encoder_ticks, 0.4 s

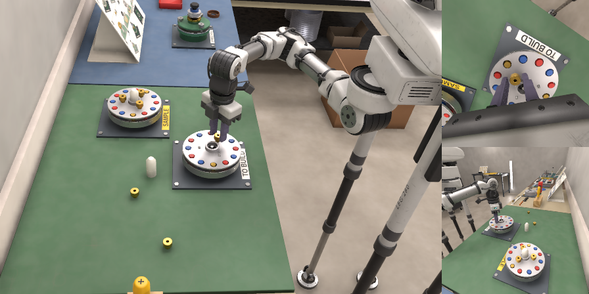R joints 70 92 -74 125 100 -102 -163, 616 -54 953, 0 0 -100, -64 77 0, 29. Torso joints 598. Base. Camera 743 895 1729, -11 -75 -65, -99 7 8
2849,3091,1200,3476,3190,892,191,29,598,0,0,2048

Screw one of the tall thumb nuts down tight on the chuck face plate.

2848,3090,1201,3476,3190,890,179,0,598,0,0,2048
